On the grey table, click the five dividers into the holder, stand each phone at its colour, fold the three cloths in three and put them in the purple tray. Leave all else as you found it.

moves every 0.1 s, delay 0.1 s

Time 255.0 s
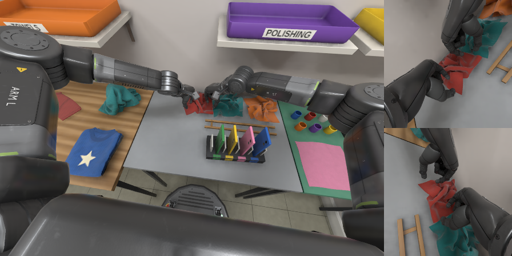C558 R523623362500600500437500577017t515525624i515569625m506544575r490540566l479539560e596557293 L495624361500600500450500413016t515475625i515431625m506457574r490460566l479461559e416539315 E508554

R500500499
R500505498 L501505499
R500511498 L501511500
R500514498 L500514500
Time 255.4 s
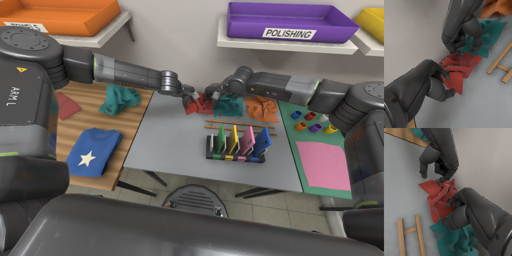C558 R523624362500600500437500577017t515525624i515569625m506544575r490540566l479539560e596557293 L495624361500600500450500413016t515475625i515431625m506457574r490460566l479461559e416540316 E508554

R500514499 L500513500
R500513498 L500513500e507507503
R500513498 L501513500e507508503
R500510499 L501510499
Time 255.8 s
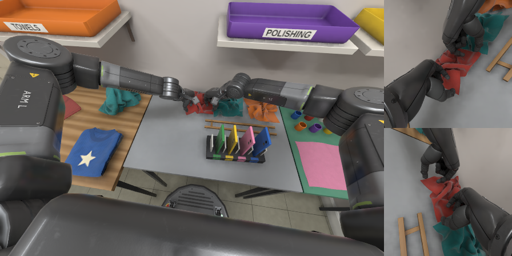C558 R523632361500600500437500577017t515525624i515569625m506544575r490540566l479539560e595561293 L495632362500600500450500413016t515475625i515431625m506457574r490460566l479461559e418545317 E508554

R500508499 L500508498
R500504499 L500504500
R500503499 L499504499
R500502499 L500502499
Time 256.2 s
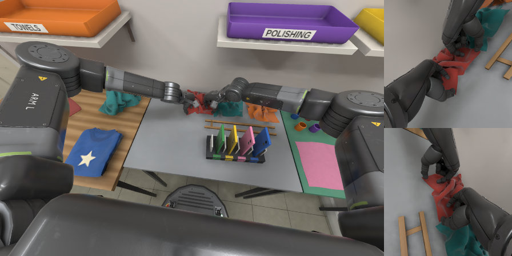C558 R523635361500600500437500577017t515525624i515569625m506544575r490540566l479539560e594563294 L495635362500600500450500413016t515475625i515431625m506457574r490460566l479461559e418547317 E508554

R501502499 L500501499
hold
hold
Rt500503500i500498500m500500498r500500498l500500498
Rt500500501i500500501m501500500r500499500l501500500
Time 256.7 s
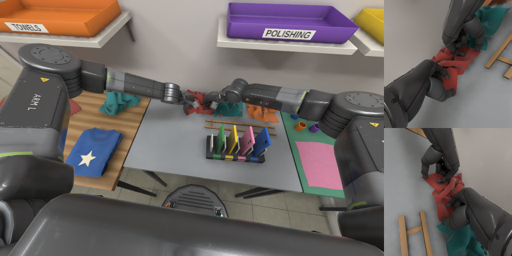C558 R523636362500600500437500577015t515526624i515568625m506544574r490540565l478539559e594563294 L495636362500600500450500413016t515475625i515431625m506457574r490460566l479461559e418548317 E508554

Rt500503500i501497500m500500499r500500499l500500499 Lt500496500i500502500
Rt500503500i500497500m500500501r500500501l500500501 Lt500494500i500504500
R500501499t500505500i500494500 Lt500494500
Lt500495500i500504500
Rt500505500i500495500 Lt500495500i500504500
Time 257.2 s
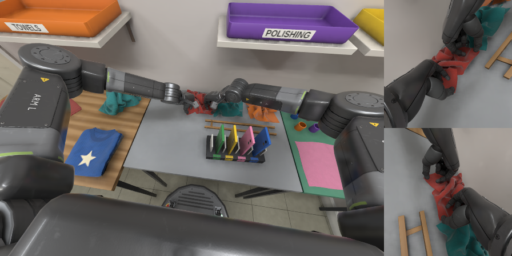C558 R523636362500600500436500577011t515528624i515564626m506543574r490540566l478539560e594563294 L495636362500600500450500413009t515470625i515434625m506457574r490460566l479461559e418548317 E508554

Rt500505500i501494500 Lt500495500i500504500
Rt500505500i501494500 Lt500495500i500504500
Rt500505500i501494500 Lt500495500i500504500
Rt500505500i500494500 Lt500495500i501504500
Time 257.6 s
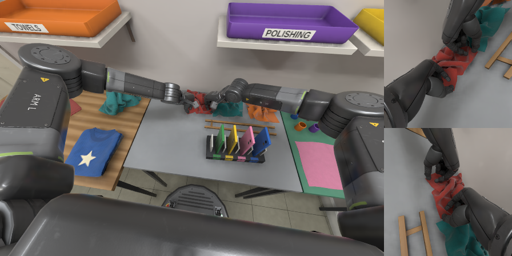C558 R523636362500600500437500577002t515533625i516558626m506544574r490540566l478539560e594563294 L495636362500600500450500413001t515464625i515439625m506457574r490460566l479461559e418548317 E508554

Rt500505500i500494500 Lt500495500i501505500
Rt500505500i501493499 Lt500495499i501505500
Rt500506500i501493498 Lt500494499i500505500
Rt500504499i500497499 Lt500494500i500505500
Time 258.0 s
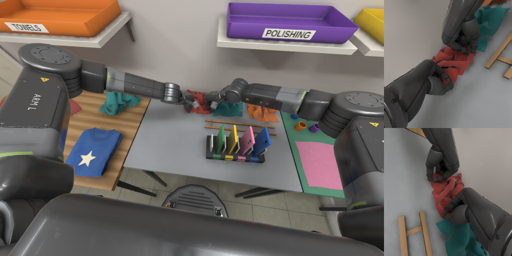C558 R523636362500600500436500577000t515537625i516553626m506544574r490540566l478539560e594563294 L495636362500600500450500413000t515459624i516444626m506457574r490460566l479461559e418548317 E508554

Rt500508497i501491497m500500499r500500499l500500499 Li501505500
Rt501514495i502485495m500500497r500500497l501500497 Lt500496500i501506499
Rt501518494i503482493 Li501508498
Rm500500497r500500497 Lt501492498
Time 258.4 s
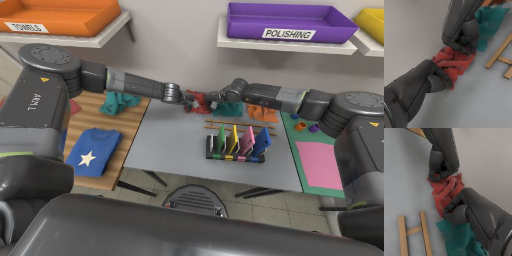C558 R523636362500600500436500577000t515537625i517551625m506544572r490540564l479539558e594563294 L495636362501600500450500413000t515457626i516446626m506456574r490460566l479461559e418548317 E508554

Ri503483493m500500497r500500497l501500498 L500500499t501486496i502512496m500500498r500500498l500500499
Rm500500497r500500497l500500498 Lt502480493i503517494m500500497r500500497l500500497
Rt501519494m500500497r500500497l500500498 Lm500500497
Ri502483493m500500497r500500497l500500498 Li503517493m500500497r500500497l501499497
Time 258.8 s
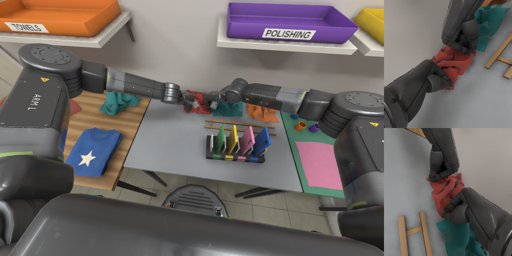C558 R523636362500600500436500577000t514538625i517551626m506544568r490540561l479540555e594563294 L495636362500600500450500413000t514456625i517447626m506456572r490460563l479461557e418548317 E508554

Rm500500497l500501498 Lm500500497r500500497
Rm500500497r500501497l500501498 Lm500500497l501499498
Rm500500497l500501498 Lm500500497r500499497l500500498
Rm500501498l500501498 Lm500500497l500500498
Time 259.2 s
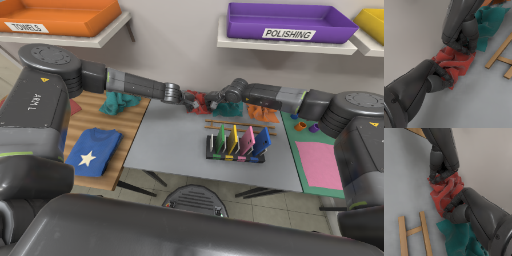C558 R523636362500600500436500577000t514538625i517551626m506544565r491541558l479540553e594563294 L495636362500600500450500413000t515454625i522448626m506455568r490460561l479460554e418548317 E508554

Rm500501498r499501499 Lm500500497r500499497l500500498
Rl500501499 Lm500500497l500499498
Rr499502499 Lm500500497r500499498
Li497514494m500500497l500499499
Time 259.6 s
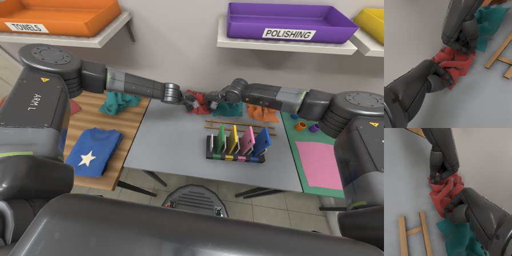C558 R523636362500600500437500577000t514538625i517551626m506545563r490542556l478542551e594563294 L495636362500600500450500413000t512452624i522451625m506455565r490458557l478459552e418548317 E508554

Lr500499499
Lr500499499
hold
hold
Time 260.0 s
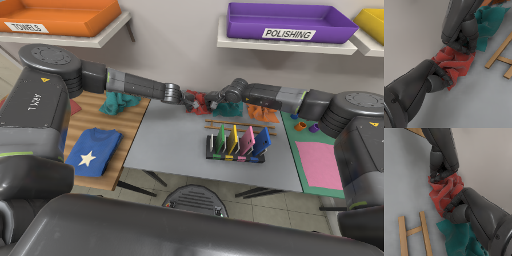C558 R523636362500600500436500577000t514538625i517551626m506545563r490543556l478542551e594563294 L495636362500600500450500413000t510451623i519452625m506454565r490457556l478458551e418548317 E508554

L500496499t506488496i500511495
L500493499t506499499i499503498m501502502r500501502l500501501
L500491500t506515501i497488501m500501503r500501504l501502505
L500490500t506521501i496479501m500501506r500501506
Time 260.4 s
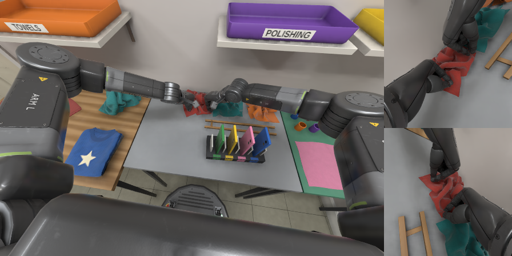C558 R523636362500600500436500577000t514538625i517551626m506545563r490543556l478542551e594563294 L495634362501600500450500413000t509454623i519451624m506455566r490458558l478459553e418547317 E508554

L500490499t507521501i497479501m500500506r500501504l501501506
L500492499t502515500l500501504
Lm500500502r500500502
Li499499500m500500502r500500502l500500502
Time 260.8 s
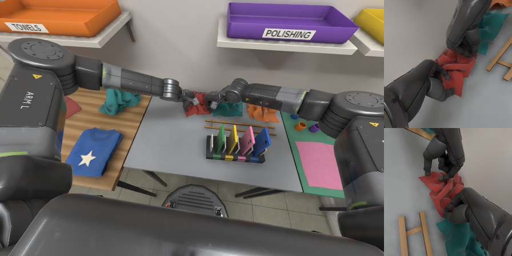C558 R523636362500600500436500577000t514538625i517551626m506545563r490543556l478542551e594563294 L495631362501600500450500413017t515475624i516430625m506455572r490459563l479461559e417545317 E508554

L501499499
Lm500501501r500500502
Lm500501501
hold
L500499499500499500500r500501501
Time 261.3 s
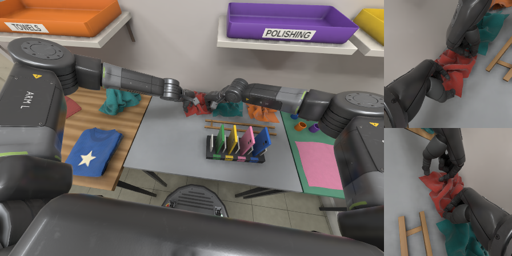C558 R523636362500600500437500577000t514538625i517551626m506545563r490543556l478542551e594563294 L495631362500600500450500413018t515477624i515430625m506456574r490459565l479461560e417545317 E508554

L500503496501495500500
L500508493503491499500
L500509495503493499500
L500506498
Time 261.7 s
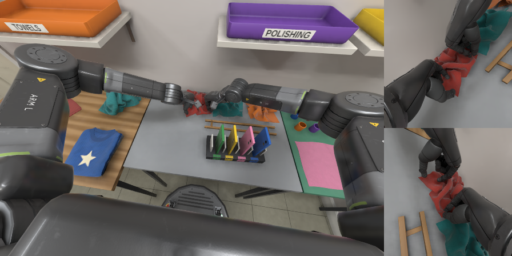C558 R523636362500600500437500577000t514538625i517551626m506545563r490543556l478542551e594563294 L495634360501600503458503409018t515477624i515430625m506457574r490460566l479461560e417548317 E508554

L500505499e503501501
L500504499
L501502499
L500501499
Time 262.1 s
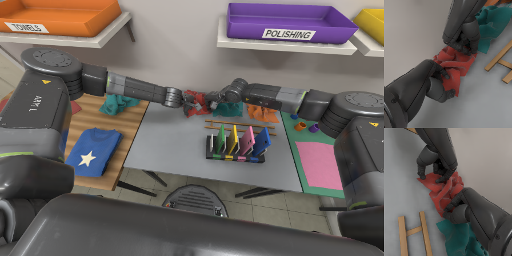C558 R523636362500600500437500577000t514538625i517551626m506545563r490543556l478542551e594563294 L495636360501600503458503409018t515477624i515430625m506457574r490460566l479461560e417549317 E508554

L500501500
hold
L500501499
Lt501499501
Lt500498500i500503500
Lt500496500i500505500
Lt500495500
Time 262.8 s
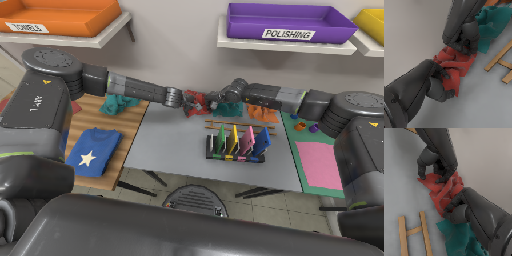C558 R523636362500600500436500577000t514538625i517551626m506545563r490543556l478542551e594563294 L495636360501600503458503409018t515476624i515430625m506457574r490460566l479461560e418550317 E508554

Li500505500
Lt500496500i500505500
Lt501495500i501505500
Li501505500
